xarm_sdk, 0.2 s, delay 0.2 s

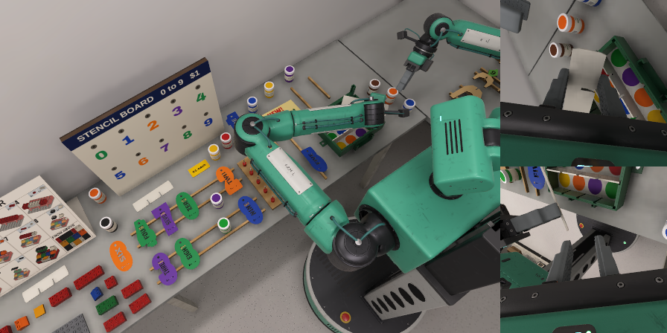R 409 -294 218, -17 55 -82, 23 -79 -57, 30. L 410 -197 169, 31 -61 -72, -47 56 -68, 39. Base. Camera 4 526 1221, 40 -20 -89, -55 -83 -7
right.set_servo_cartesian([409.2, -294.0, 217.8, -145.0, 0.4, 16.3])
right.set_gripper_position(231)
left.set_servo_cartesian([410.5, -196.6, 168.9, -136.8, -6.4, -146.2])
left.set_gripper_position(300)
base.move(0.0, 0.0, 0.0)

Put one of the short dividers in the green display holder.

right.set_servo_cartesian([409.3, -293.8, 217.8, -145.0, 0.4, 16.3])
left.set_servo_cartesian([372.8, -258.9, 185.8, -126.6, -1.2, -160.8])
left.set_gripper_position(225)
